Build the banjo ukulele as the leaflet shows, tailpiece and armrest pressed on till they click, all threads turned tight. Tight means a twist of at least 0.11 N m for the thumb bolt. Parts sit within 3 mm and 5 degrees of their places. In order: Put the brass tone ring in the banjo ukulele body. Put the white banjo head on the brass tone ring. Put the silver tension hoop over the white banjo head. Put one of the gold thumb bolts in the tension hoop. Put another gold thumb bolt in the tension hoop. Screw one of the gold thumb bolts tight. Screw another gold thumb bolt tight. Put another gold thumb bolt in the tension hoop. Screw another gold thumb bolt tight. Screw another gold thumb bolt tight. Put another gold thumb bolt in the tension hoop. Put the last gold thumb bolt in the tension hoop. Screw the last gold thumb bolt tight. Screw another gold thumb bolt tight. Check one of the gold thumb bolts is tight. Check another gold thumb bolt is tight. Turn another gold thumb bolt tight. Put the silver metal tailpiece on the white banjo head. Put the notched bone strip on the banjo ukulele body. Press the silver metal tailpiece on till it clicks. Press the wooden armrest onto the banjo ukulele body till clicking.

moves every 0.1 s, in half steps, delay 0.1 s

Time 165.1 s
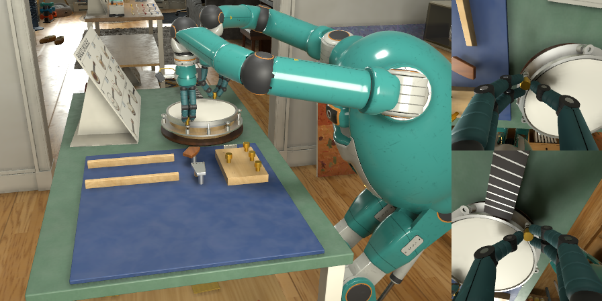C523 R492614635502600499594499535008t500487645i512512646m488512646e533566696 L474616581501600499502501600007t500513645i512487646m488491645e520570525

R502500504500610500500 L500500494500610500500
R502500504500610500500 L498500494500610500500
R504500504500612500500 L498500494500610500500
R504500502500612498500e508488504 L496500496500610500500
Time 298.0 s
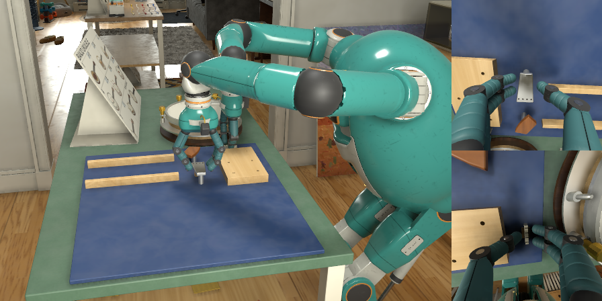C523 R504629566497599510483490598011t500486643i512515645m488515645e510570634 L484626518500600500402500482030t500523644i512476646m488476646e541564470

Rt500500502i500498501m500498501 L500512500t500500501i500501501m500501501
Rt500499503i500499502m500499502 Lt500497500i500504500m500509500
Ri500497501m500497501 Lt500496500i500504500m500504500
Rt500504500i500496500m500496500 Li500505500m500505500
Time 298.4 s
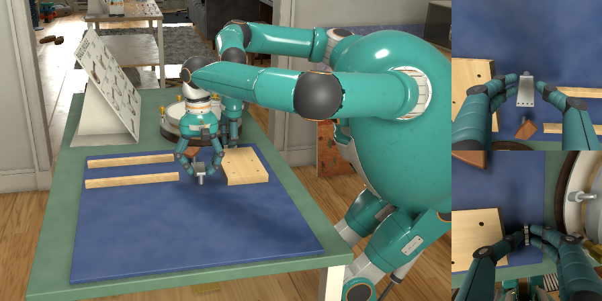C523 R504629566497599510483490598009t500487645i512513647m488513647e509570634 L485627518500600500402500482025t500522645i512479646m488481646e541565470

Rt500505500i500495500m500495500 Lt500499500i500505500m500498500
Rt500505500i500495500m500495500 Lt500502500i500505500
Rt500499500i500495500m500495500 Lt500496499i500503499m500504499
Rt500503498i500497498m500497498 Lt500489496i500506497m500509497
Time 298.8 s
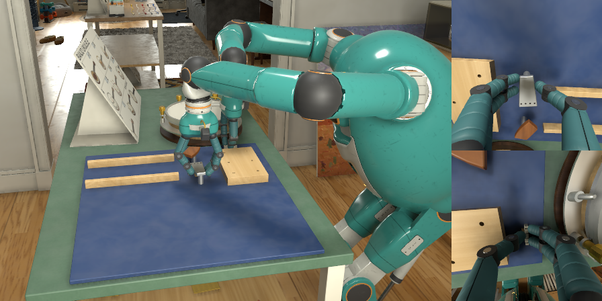C523 R504629566497599510483490598002t500490646i512510647m488509647e509570634 L485627518500600500402500482025t500522645i512481647m488479646e541565470

Rt500509495i500494496m500494496 Lt500484495i500510496m500513496
Rt500516492i500492495m500491495 Lt500486495i500511496
Ri500491496
Rm500490496 Li500511496
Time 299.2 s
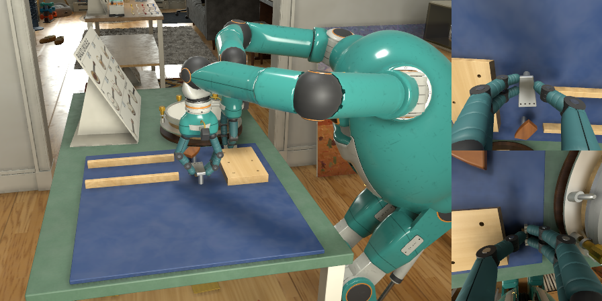C523 R503629566497599510483490598000t500491644i512508646m488508646e509570634 L485627518500600500402500482020t500519645i512482646m488482646e541565470

Rt500513494i500490496
R500498500 L500498500
R500484500 L500484500
R500466500 L500466500
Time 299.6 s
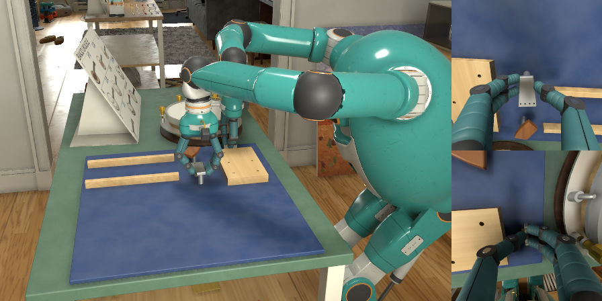C523 R503627566497599510483490598000t500491645i512508646m488508646e510569634 L485626518500600500402500482020t500519645i512482646m488482646e541565470

R500456500 L502454500
R500450500 L502446502
R500434500 L502434512500500502500
R498422506 L500426528500500506500
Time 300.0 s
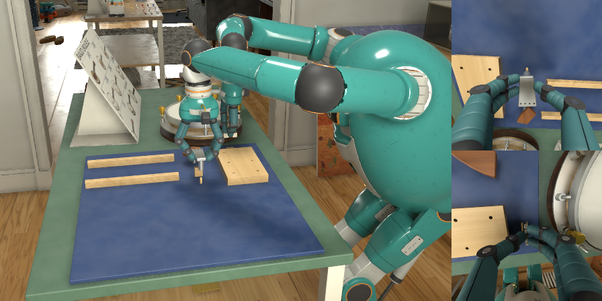C523 R504618566497599510483490598000t500491645i512508646m488508646e510565634 L485616519500600500402500482020t500519645i512482646m488482646e542562470

R490430534500500504500 L502446560502500512500
R482450568498500508500 L506476590504502518500
R476472590494500510500 L506492606504502518500
R474490598494500512500 L504496610504502516500
